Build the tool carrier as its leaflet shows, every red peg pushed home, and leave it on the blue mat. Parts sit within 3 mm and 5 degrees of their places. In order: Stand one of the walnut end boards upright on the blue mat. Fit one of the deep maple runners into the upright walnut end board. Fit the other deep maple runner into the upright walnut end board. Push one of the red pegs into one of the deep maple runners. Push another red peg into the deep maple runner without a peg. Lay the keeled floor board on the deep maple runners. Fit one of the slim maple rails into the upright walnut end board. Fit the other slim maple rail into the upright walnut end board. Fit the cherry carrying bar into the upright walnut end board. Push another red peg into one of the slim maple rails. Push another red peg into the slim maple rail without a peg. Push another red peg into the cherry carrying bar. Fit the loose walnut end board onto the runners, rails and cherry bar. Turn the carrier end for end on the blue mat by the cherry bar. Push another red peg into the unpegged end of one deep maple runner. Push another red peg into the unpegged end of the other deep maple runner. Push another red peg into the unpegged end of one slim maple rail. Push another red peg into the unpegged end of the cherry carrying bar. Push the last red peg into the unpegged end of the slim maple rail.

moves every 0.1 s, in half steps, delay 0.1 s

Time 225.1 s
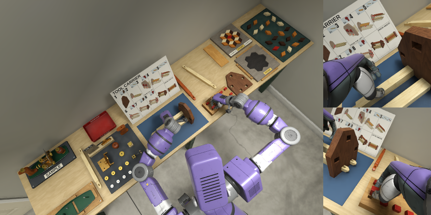C569 R560814375482597486437500577000t513537624i516559625m506545563r490542556e639769313 L489816354509600502551497414030t515476624i524431625m506430625r490460567e454781270

R384510522495506511500t511533483i506471486r500501500
R382512523497506510500
R385514516497504510500
R396516507499504508500
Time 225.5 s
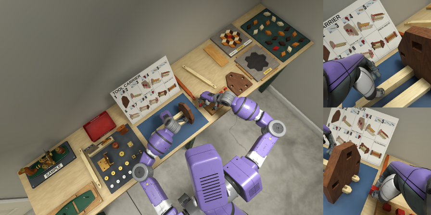C569 R541814379476596484439498579000t515537624i516559625m507545562r490543556e626779326 L489816354509600502552497414030t515476624i524431625m506430625r490460567e454781270

R418518493t503531485i506470485e452524529
R443516484500502502500
R474510486
R493504495
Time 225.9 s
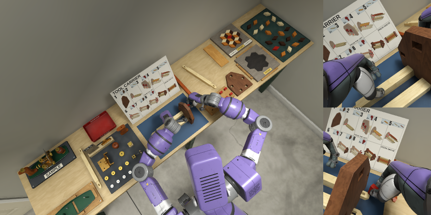C569 R521818379472595483441497581000t521538624i516560625m507545562r490543556e615785333 L489816354509600502551497414030t515476624i524431625m506430625r490460567e454781270

Rt500531485i507469484
hold
R500500498
R493506493502496498500
